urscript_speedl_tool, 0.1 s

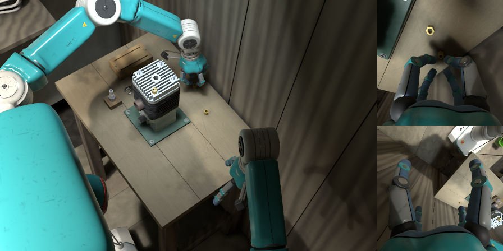R 170 1081 463, 0 100 0, -45 0 89, 126, tips 0 -73 123, 72 0 123, 0 72 123, -72 0 123. L 73 1349 962, 15 99 -2, -54 10 84, 26, tips 0 19 123, 19 0 123, 0 -20 123, -19 0 123. Base. Camera 1399, 3 86 50, 100 -4 0

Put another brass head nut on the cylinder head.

speedl(in_tool([0.000, 0.000, 0.000, 0.00, 0.00, 0.00]), a=5) # right
rq_move(0) # right
set_thumb([0.000, 0.000, 0.000]) # right
set_index([0.000, 0.000, 0.000]) # right
set_middle([0.000, 0.000, 0.000]) # right
set_ring([0.000, 0.000, 0.000]) # right
speedl(in_tool([0.008, 0.005, 0.037, -0.45, 0.02, -0.15]), a=5) # left
rq_move(203) # left
set_thumb([0.000, 0.000, 0.000]) # left
set_index([0.000, 0.000, 0.000]) # left
set_middle([0.000, 0.000, 0.000]) # left
set_ring([0.000, 0.000, 0.000]) # left
set_base([0.000, 0.000, 0.00])
